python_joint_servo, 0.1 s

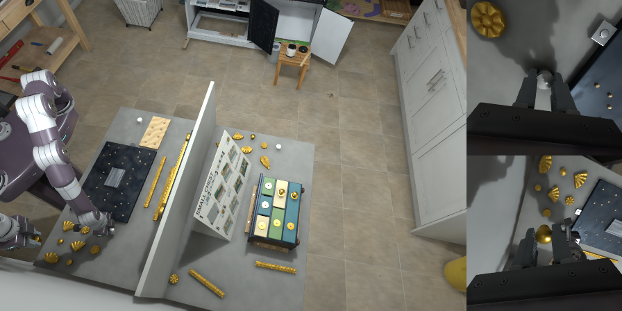R joints 25 -7 39 125 0 22 -63, 275 -291 321, 1 0 -100, -61 79 -1, 26. L joints -49 76 28 50 0 26 73, 356 -153 24, 0 0 -100, -41 91 0, 26. Torso joints 934. Base. Camera 949 -257 1255, -13 47 -87, 95 32 3
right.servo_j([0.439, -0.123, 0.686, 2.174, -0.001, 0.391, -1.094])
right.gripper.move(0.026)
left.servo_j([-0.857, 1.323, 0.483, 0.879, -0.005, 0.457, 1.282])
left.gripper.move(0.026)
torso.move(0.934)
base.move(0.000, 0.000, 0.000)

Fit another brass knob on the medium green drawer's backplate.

right.servo_j([0.440, -0.121, 0.686, 2.173, 0.001, 0.393, -1.150])
right.gripper.move(0.000)
left.servo_j([-0.848, 1.294, 0.492, 0.899, -0.005, 0.457, 1.281])
left.gripper.move(0.001)
